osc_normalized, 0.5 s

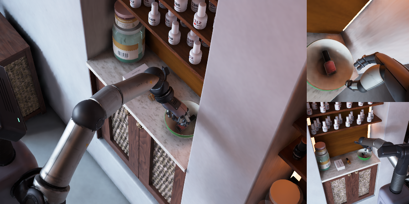R 600 -127 120, -4 2 -100, 37 -93 -3, 38, tips 13 14 104, 20 65 106, 5 65 105, -8 34 55. Camera -75 -774 1587, 37 42 -83, 78 -63 3

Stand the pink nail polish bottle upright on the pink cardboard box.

[0.131, 0.016, -0.026, 0.071, -0.252, -0.359, 0.05, 0.000, 0.000, 0.000, 0.000, 0.000, 0.000, 0.000, 0.000, 0.000, 0.000, 0.000, 0.000]
